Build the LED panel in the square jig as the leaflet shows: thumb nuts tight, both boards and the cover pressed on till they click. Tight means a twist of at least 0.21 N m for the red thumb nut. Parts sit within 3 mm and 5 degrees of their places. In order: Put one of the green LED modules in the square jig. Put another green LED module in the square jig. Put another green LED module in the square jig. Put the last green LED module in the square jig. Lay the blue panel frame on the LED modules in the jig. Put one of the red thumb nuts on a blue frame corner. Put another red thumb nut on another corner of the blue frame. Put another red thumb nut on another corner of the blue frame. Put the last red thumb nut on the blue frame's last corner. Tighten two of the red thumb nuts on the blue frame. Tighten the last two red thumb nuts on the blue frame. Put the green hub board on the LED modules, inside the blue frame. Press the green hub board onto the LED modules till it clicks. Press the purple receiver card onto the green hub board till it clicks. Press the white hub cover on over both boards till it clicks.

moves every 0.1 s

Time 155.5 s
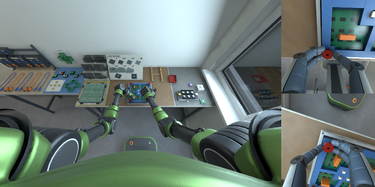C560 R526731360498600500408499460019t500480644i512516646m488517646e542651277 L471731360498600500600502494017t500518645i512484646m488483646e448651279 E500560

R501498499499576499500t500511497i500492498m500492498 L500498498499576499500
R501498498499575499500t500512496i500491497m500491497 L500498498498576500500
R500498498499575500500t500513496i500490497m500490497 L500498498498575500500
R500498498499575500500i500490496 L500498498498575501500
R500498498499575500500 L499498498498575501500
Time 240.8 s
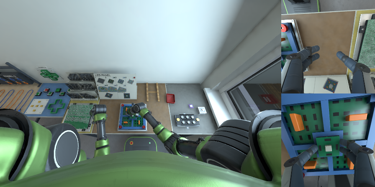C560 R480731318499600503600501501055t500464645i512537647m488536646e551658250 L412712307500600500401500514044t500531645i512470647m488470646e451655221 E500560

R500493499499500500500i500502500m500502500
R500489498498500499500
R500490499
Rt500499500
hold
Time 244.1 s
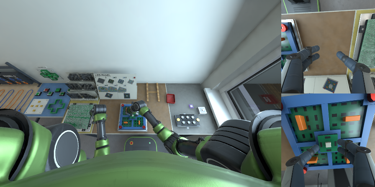C560 R481724318500600500600500500050t500466646i512533647m488533647e551658250 L413712307500600500401500514044t500531645i512470647m488470646e451655221 E500560

R549476506500513500500
R567487511500518500500
R578495514500521500500
R582499514500522499500
R583500514500523499500
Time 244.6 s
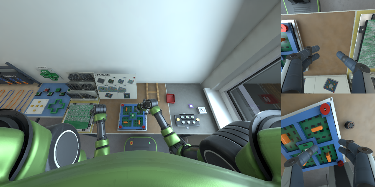C560 R506719323499600499597501476054t500464646i512535646m488535647e557658240 L412712307500600500401500514044t500531645i512470647m488470646e451655221 E500560

R584500514500523499500
R584500514500523499500
R585500514500523499500
R585500514500523499500
R585500515501523498500
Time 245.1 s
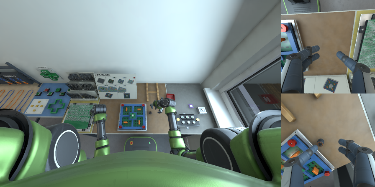C560 R540719329499600499584501446054t500464646i512535646m488535647e555657234 L412712307500600500401500514044t500531645i512470647m488470646e451655221 E500560

R585500515500523498500
R585500515500523498500
R585500515500523499500
R585500515500523499500
R585500515500523499500
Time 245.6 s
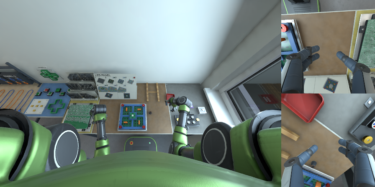C560 R571719335499600499565500424054t500464646i512535646m488535647e554658242 L412712307500600500401500514044t500531645i512470647m488470646e451655221 E500560

R585500515500523498500
R585500515500523498500
R585500515500523499500
R585499515500523499500
R584499514500523499500
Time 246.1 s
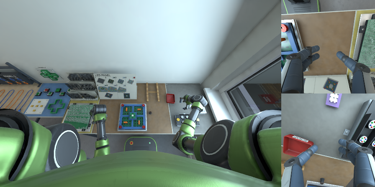C560 R605719341499600499538500407054t500464646i512535646m488535647e564657256 L412712307500600500401500514044t500531645i512470647m488470646e451655221 E500560

R579501513500522499500
R571504511500519499500
R554515508500515499500
R536524505500510499500
R519527502
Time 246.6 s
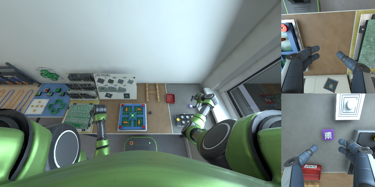C560 R634722346499600499511499401054t500464646i512535646m488535647e578652268 L412712307500600500401500514044t500531645i512470647m488470646e450655221 E500560

R508523501
R502514500
hold
hold
hold
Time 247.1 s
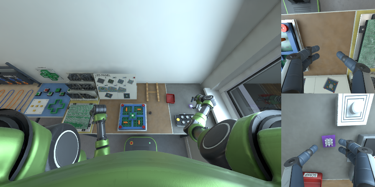C560 R638730347499600499508499400054t500464646i512535646m488535647e581650270 L412712307500600500401500514044t500531645i512470647m488470646e450655221 E500560

hold
R499509498501500499500t500508500i500492500m500492500
R498518496t500512500i500488500m500488500
R498522496501501499500t500512500i500488500m500488500
R499519497t500512500i500488500m500488500
R499512498t500506500i500495500m500495500
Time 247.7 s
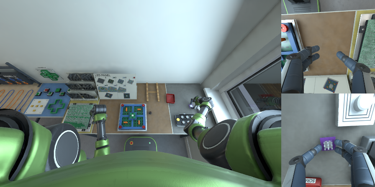C560 R638735346500600500508500400032t500475646i512524647m488524647e582650271 L412712307500600500401500514044t500531645i512470647m488470646e450655221 E500560

Rt500506498i500496499m500496499
Rt500503500i500497500m500497500
R499501499t500501500i500495500m500495500
Rt500503499i500499500m500498500
Rt500509496i500494498m500494498
Rt500516494i500490496m500489496
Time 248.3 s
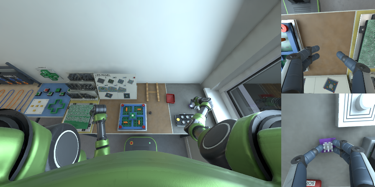C560 R638737346500600500507500400023t500479645i512519646m488519647e582650271 L412712307500600500401500514044t500531645i512470647m488470646e451655221 E500560

Rt500517493i500488496m500488496
hold
Rt500518493
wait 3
R499492499
R499481499500500499500
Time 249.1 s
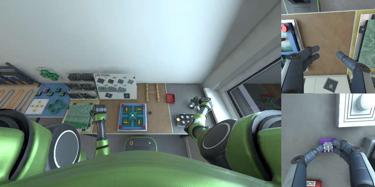C560 R638737346500600500507500400021t500480645i512518646m488518646e582650271 L412712307500600500401500514044t500531645i512470647m488470646e451655221 E500560

R497465499
R491453498500498499500
R476449495500494500500
R458455491500489500500
R438471488500484500500
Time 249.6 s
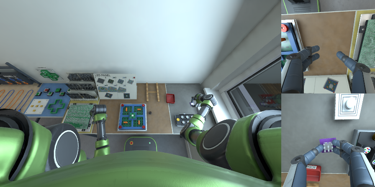C560 R632720345501600501513500401021t500480645i512518646m488518646e574654265 L412712307500600500401500514044t500531645i512470647m488470646e450655221 E500560

R425486486500480500500
R418497485499477500500
R415502484499477500500
R415503484499477500500
R415504483500477501500
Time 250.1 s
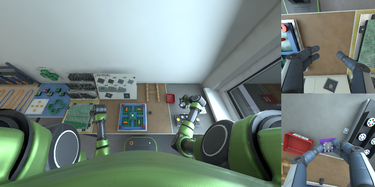C560 R600718340503600500542499409021t500480645i512518646m488518646e559658251 L412712307500600500401500514044t500531645i512470647m488470646e451655221 E500560

R415504483500476501500
R415504483500476501500
R415504484499477501500
R415504484499477501500
R415504484499477501500
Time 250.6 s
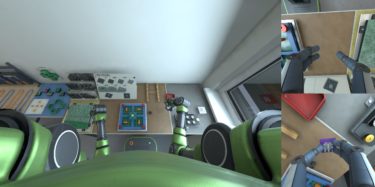C560 R569719334503600500567498425021t500480645i512518646m488518646e554658238 L412712307500600500401500514044t500531645i512470647m488470646e451655221 E500560

R415504484500477501500
R415504484500477501500
R415504484500477501500
R415504485499477501500
R415504485499476501500
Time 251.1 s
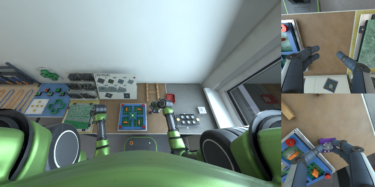C560 R531721327503600500589497454021t500480645i512518646m488518646e557657234 L412712307500600500401500514044t500531645i512470647m488470646e451655221 E500560

R415504485499476501500
R415504485499477501500
R419504485499478501500
R424503486499480501500
R434503488500482501500
